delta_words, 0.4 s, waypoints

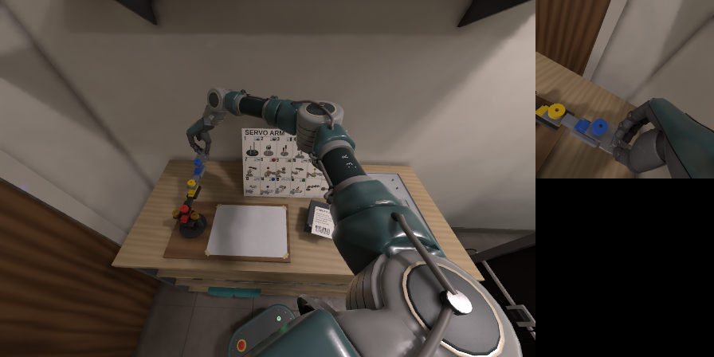R -252 461 527, -3 100 -8, -99 -2 14, 9, tips 15 32 125, 24 56 125, 6 57 125, -10 43 56, -22 42 51. Base. Head -29 50. Camera 687, 0 77 64, 100 0 0

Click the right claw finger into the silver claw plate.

R right 1 down 6 tipaway 0 close 9t502512497i499494498m500495498r500500500l501500500 B500500500 E500500
